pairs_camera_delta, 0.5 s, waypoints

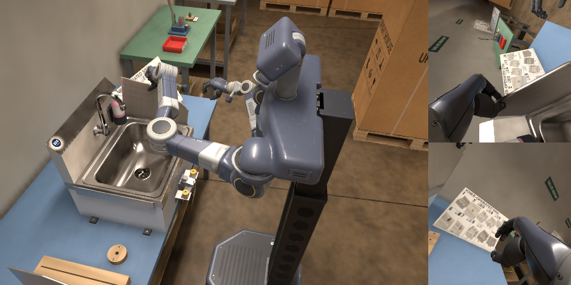R -28 -239 1595, -49 37 79, -68 -73 -8, 30, tips 15 24 124, 24 69 125, 7 69 125, -10 40 66, -21 39 59. L -275 -237 1381, -60 46 65, -10 76 -64, 0, tips 15 -40 124, 17 -51 125, 6 -45 63, -10 -43 56, -22 -42 51. Base. Camera 1927, 2 -72 -69

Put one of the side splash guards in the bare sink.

R: position x=+0 y=+0 z=-1 rotation rx=+0.1 ry=+0.0 rz=+0.0 grip=+1 thumb thumb_x=+0 thumb_y=+0 thumb_z=+0 index index_x=+0 index_y=+0 index_z=+0 middle middle_x=+0 middle_y=+0 middle_z=+0 ring ring_x=+0 ring_y=+0 ring_z=-1 little little_x=-1 little_y=+0 little_z=+0 | L: position x=+2 y=+14 z=+11 thumb thumb_x=+10 thumb_y=-40 thumb_z=-23 index index_x=+8 index_y=+35 index_z=-21 middle middle_x=+0 middle_y=+0 middle_z=+0 ring ring_x=+0 ring_y=+0 ring_z=-1 little little_x=+1 little_y=+1 little_z=+1 | base forward=+0 left=+0 turn_left=+0.0
